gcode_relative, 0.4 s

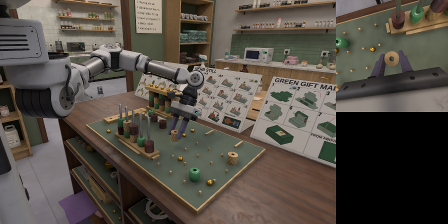R 618 -91 81, -49 -1 -87, -1 100 0, 34. Base. Camera 137 -560 431, 64 68 -36, 73 -68 1

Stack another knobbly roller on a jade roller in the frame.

G91 G1 X-38.7 Y29.6 Z83.6 A0.0 B0.0 C0.0 S22.5
